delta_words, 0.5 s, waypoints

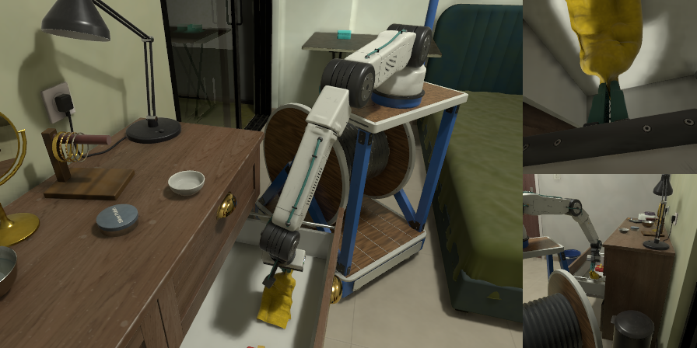R 71 793 776, 13 88 45, -96 0 28, 4. Camera 912, 0 52 86, 100 0 0

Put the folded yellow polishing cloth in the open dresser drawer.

R right 13 down 66 away 48 tipaway 3 tipright 1 open 2
